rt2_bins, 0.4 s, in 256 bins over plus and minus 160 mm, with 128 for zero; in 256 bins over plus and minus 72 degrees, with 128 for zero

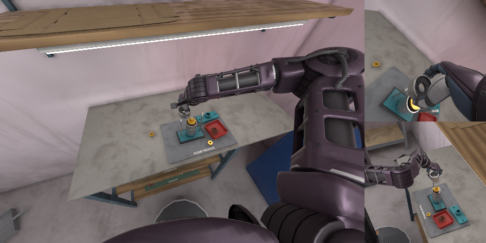R 497 -65 1129, 0 0 -100, 98 19 0, 51, tips 14 8 105, 20 71 105, 5 72 105, -8 35 47, -18 35 42. Base. Head -7 52. Camera 127 -11 1522, 62 -7 -78, -12 -99 0

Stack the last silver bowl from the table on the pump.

0 133 104 108 128 128 128 141 128 128 128 128 128 128 128 128 128 128 128 128 128 128 128 128 128 128 128 128
